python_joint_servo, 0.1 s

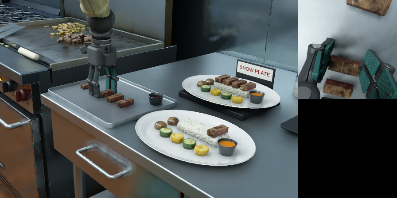R joints 103 11 32 75 -52 -44 -52, 864 -99 24, 0 0 -100, 100 5 0, 54. Torso joints 846. Camera 242 -1113 458, 58 72 -37, 78 -62 2
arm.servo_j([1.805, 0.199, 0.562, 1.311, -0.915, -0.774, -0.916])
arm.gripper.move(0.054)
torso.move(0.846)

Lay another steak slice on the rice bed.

arm.servo_j([1.821, 0.203, 0.562, 1.322, -0.911, -0.779, -0.915])
arm.gripper.move(0.052)
